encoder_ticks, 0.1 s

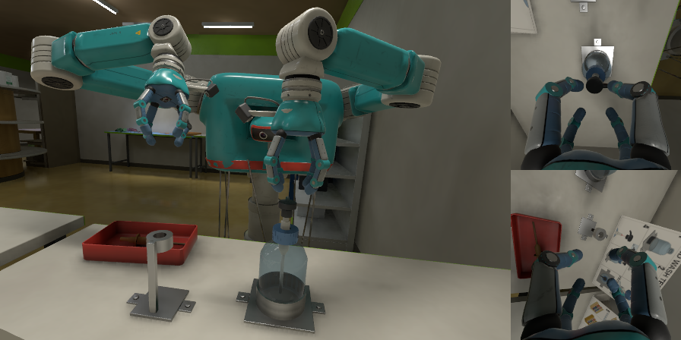R joints 70 76 -46 139 81 -91 114, 393 -254 280, 44 3 -90, 73 -60 34, 54, tips 0 -34 123, 34 0 123, 0 34 123, -34 0 123. L joints 93 16 -68 69 -93 94 -77, 490 -26 219, 4 -1 -100, -84 -54 -3, 50, tips 0 31 123, 32 0 123, 0 -32 123, -31 0 123. Torso joints 441. Base. Camera 863 -124 309, -98 9 -19, 8 100 5
2850,2911,1528,3628,2966,1009,3348,54,0,-34,123,34,0,123,0,34,123,-34,0,123,3108,2235,1276,2832,995,3114,1169,50,0,31,123,32,0,123,0,-32,123,-31,0,123,441,0,0,2048

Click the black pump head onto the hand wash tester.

2849,2911,1527,3629,2965,1009,3348,54,0,-34,123,34,0,123,0,34,123,-34,0,123,3078,2365,1309,3042,939,3093,1243,50,0,32,124,32,0,123,0,-32,123,-32,0,124,441,0,0,2048
